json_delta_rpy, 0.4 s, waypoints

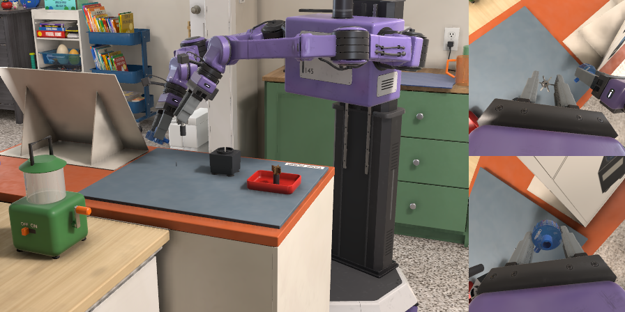R 588 -256 73, 52 -1 -85, -37 -90 -22, 54. L 608 -116 158, 51 -29 -81, -49 -87 1, 33. Base. Camera 1650 1157 568, -66 -68 -31, -71 70 -2

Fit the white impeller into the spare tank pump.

{"right": {"position": {"x": 0.1, "y": 0.2, "z": 0.5}, "grip": 0.47}, "left": {"position": {"x": -37.6, "y": 92.7, "z": 1.9}, "rotation": {"roll": 0.5, "pitch": 0.2, "yaw": 29.7}, "grip": 0.00}}
